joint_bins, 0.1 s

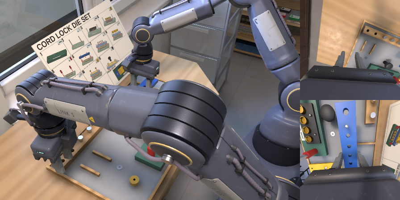R joints -5 43 14 80 -26 64 -64, 540 -105 91, 0 10 -100, 100 3 0, 44. L joints 4 30 2 76 -22 75 18, 530 293 161, 0 0 -100, 24 -97 0, 32. Torso joints 425. Base. Camera 147 561 740, 35 -65 -67, -88 -47 0

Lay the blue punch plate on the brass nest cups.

121 119 130 134 129 134 135 79 128 128 128 128 128 128 128 74 128 128 128 128
